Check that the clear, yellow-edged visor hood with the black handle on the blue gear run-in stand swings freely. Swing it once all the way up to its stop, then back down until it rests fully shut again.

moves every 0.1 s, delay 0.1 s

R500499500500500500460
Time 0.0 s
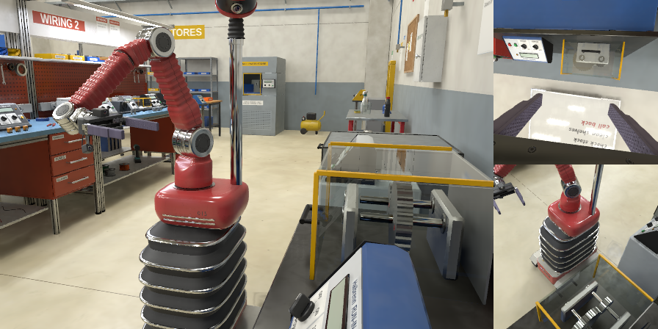C512 R428535526589507454546495589128

R506500499499499502460
R516502497497497504460
R527505495494496507500
R536508492492495509460
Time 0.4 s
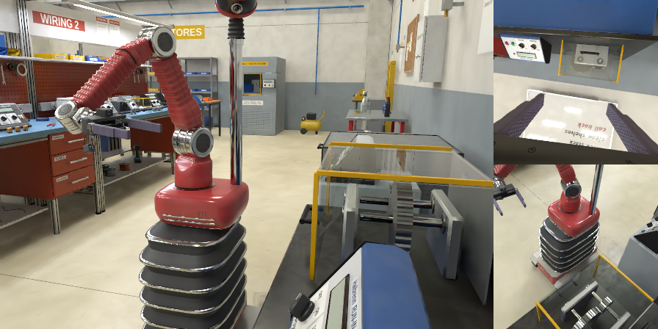C512 R432536525590509457544500590116

R544509491491493511460
R548510490491492513460
R549510490490492514460
R548511489490492514460
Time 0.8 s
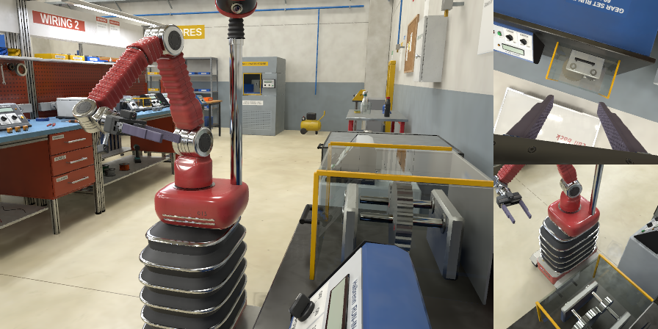C512 R452541520591520464532519593080

R548511489490492513460
R547511490490492513467
R546511490490492514500
R545511489489492514500
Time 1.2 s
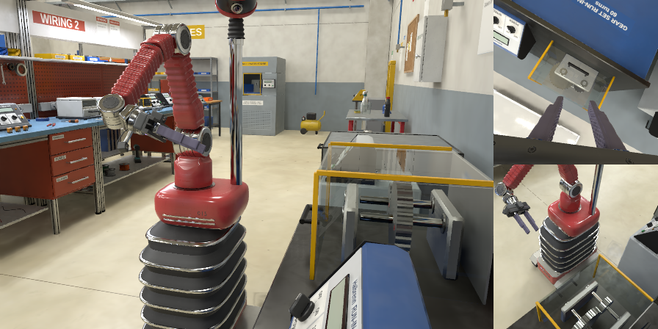C512 R472546515590533472515538591044

R543511489489493513500
R542512489490493513500
R541512489490492513500
R539511489490492513500
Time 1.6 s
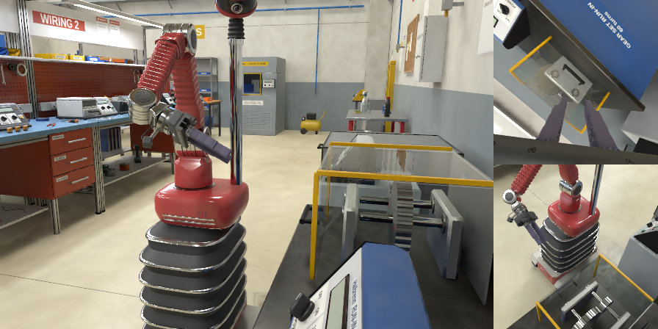C512 R491552510585547476495553585034

R537511490490492513500
R536512490489493513500
R535512489489493513500
R533511490490492514500
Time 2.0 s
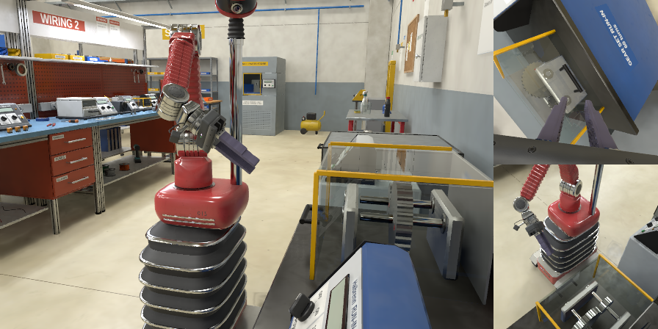C512 R508558506577559478473562574034

R531512490490492514500
R529512490489492513500
R526512490489492513500
R524512491490493513500
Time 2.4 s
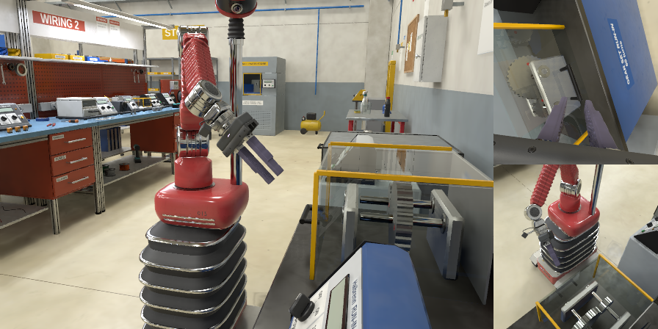C512 R521564501566571477451565559034

R523512491490493513500
R520512491489492513500
R517513492489492513500
R515512492489492513500
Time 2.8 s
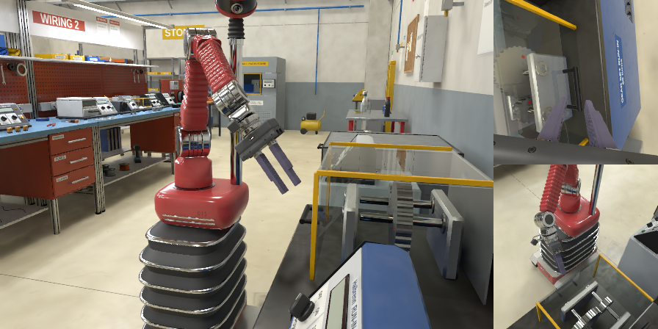C512 R530570497554579473433561542034

R512512493491493512500
R508510494492494510500
R505507495493495508500
R503505497495497505500
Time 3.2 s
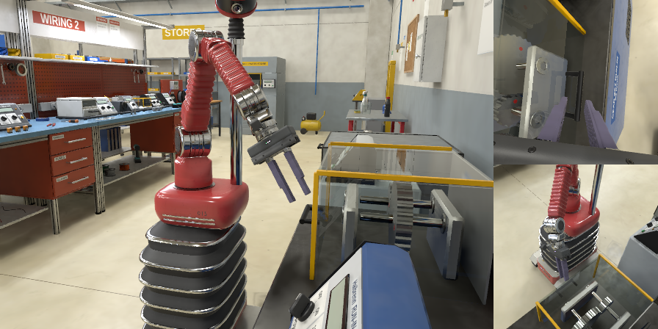C512 R534575493543584467419552527034

R501502499498499503500
hold
R500499500
hold
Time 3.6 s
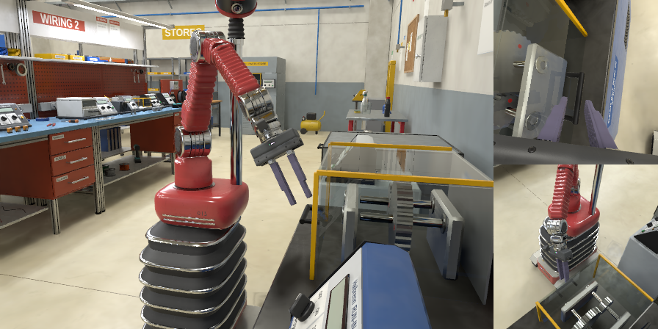C512 R535576493541585465417550524034

hold
hold
hold
R500498501
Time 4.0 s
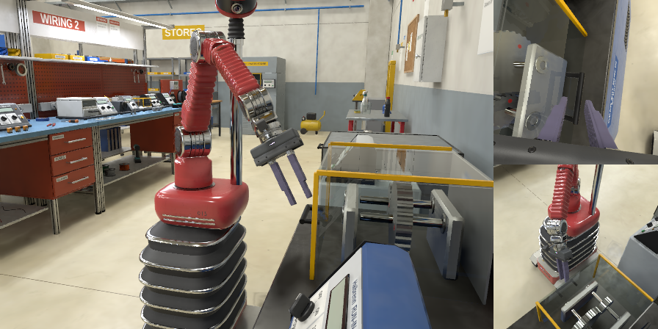C512 R535576493541585465417550524034

hold
hold
R500500500
R500505498
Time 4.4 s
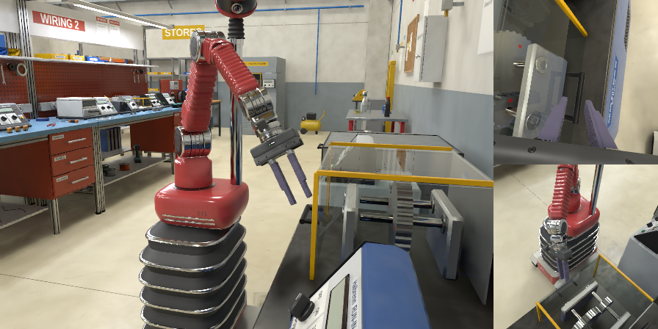C512 R535576493541585465417550524034

R501511495
R504517492
R508520491
R509518492
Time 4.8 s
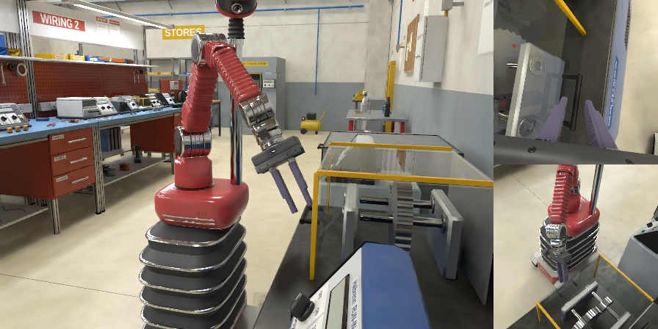C512 R536582490541585466417550524034

R508515494499500500500
R506511496
R504507497
hold
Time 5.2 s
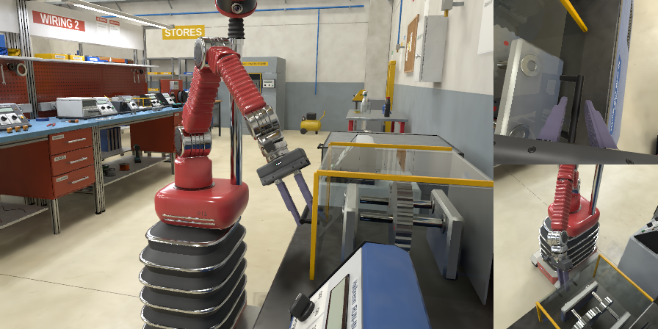C512 R539589488541584465417550524034

hold
hold
R500499500500500500466
hold
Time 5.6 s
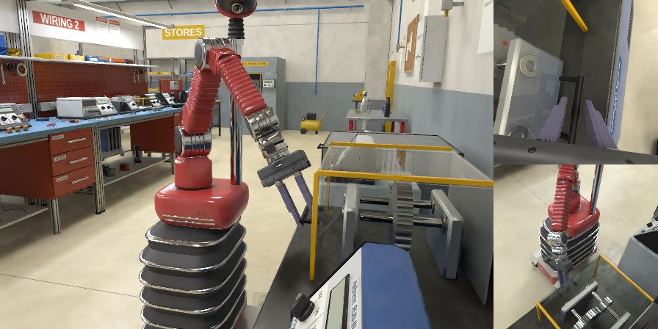C512 R539589487541584465417550523034

hold
hold
hold
hold
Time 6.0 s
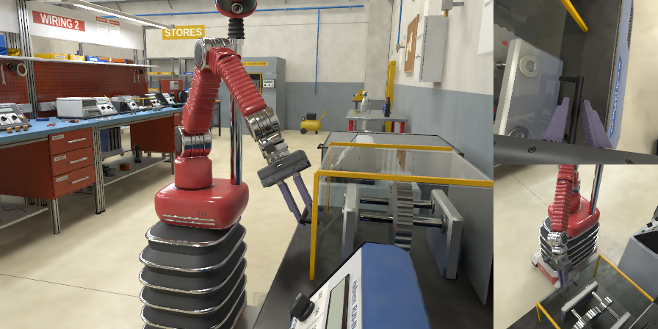C512 R539589487541584465417550523021

hold
hold
R499495501
R497489501
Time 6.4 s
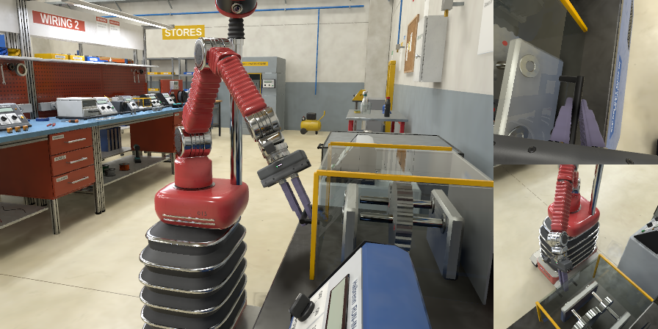C512 R539589487541584465417550524014

R493478502
R489465503
R488454504499500498500
R487442504499500497500
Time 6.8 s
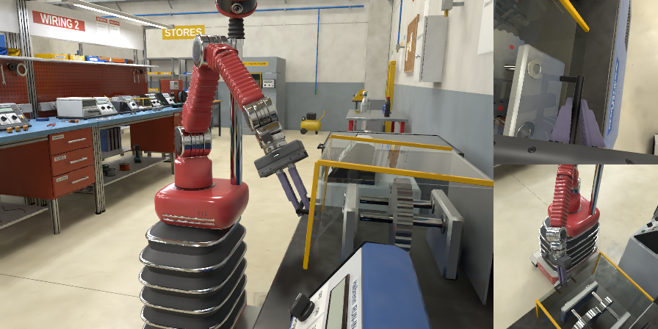C512 R536581488540585465416549524014

R489437504499500497500
R493437503498500496500
R498443501498500495500
R501438501498500494500
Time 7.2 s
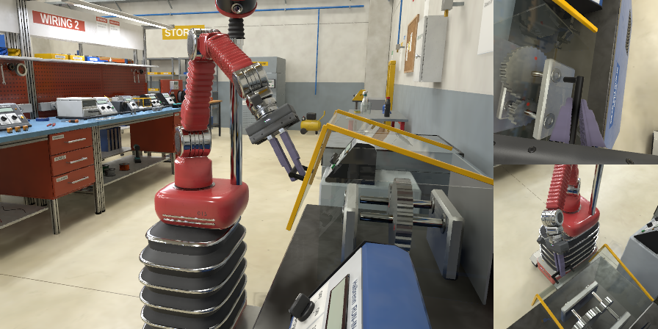C512 R532558490543583465418552523014

R504436500498500494500
R508436499497500493500
R512440498497501492500
R515440497497501492500
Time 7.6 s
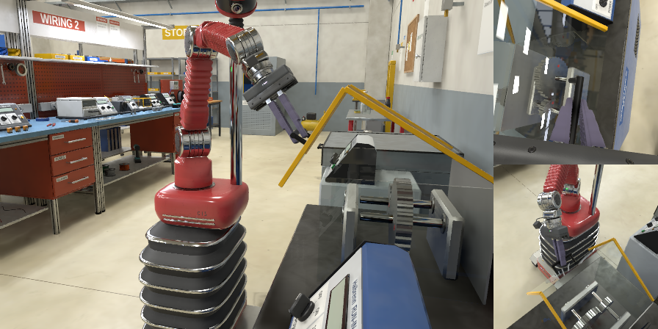C512 R533533489549579464422558522014

R519441496496500491500
R523442495496500490500
R527443495496500489500
R530445494497500489500
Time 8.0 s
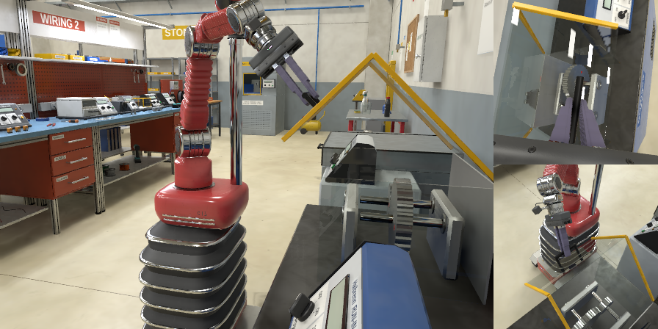C512 R540510487556573461428567520014

R534448493497500488500
R537449492496500486500
R540452492496500486500
R542454491496500486500
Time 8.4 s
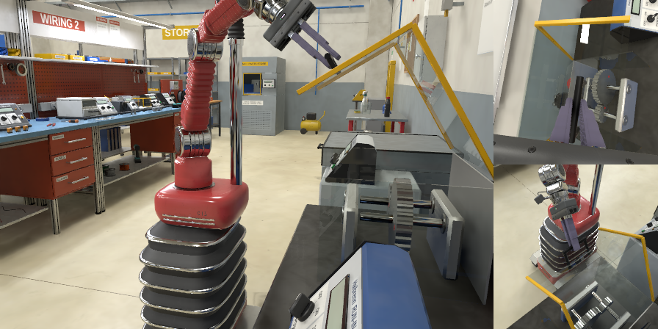C512 R552489484566562458439577517014

R543458491496499486500
R542462492496499486500
R538468493497499487500
R534474494497499488500
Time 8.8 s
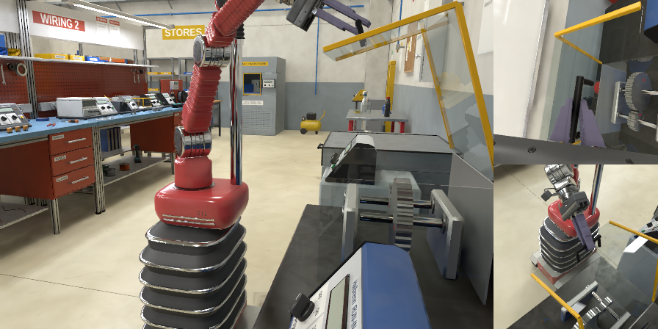C512 R567472479575548455453587513014

R528479496497499490500
R524484497498500492500
R519487498498499494500
R515490500499499495500
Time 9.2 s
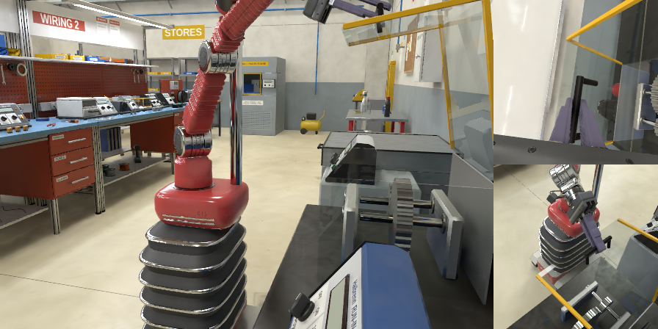C512 R576465476580538453462592511014

R513492500
hold
hold
R504498502500500499500
